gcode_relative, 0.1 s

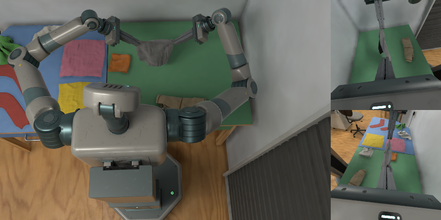R 581 -229 1134, 0 72 -70, 100 1 0, 2. L 580 -29 1136, 1 -71 -71, -100 -1 -1, 2. Base. Camera -215 -135 2357, 34 -2 -94, -3 -100 1

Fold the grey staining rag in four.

T1 G91 G1 X0.4 Y6.5 Z0.4 A0.0 B0.0 C0.0 S0.0
T2 G91 G1 X0.0 Y0.0 Z0.0 A0.0 B0.0 C0.0 S0.6
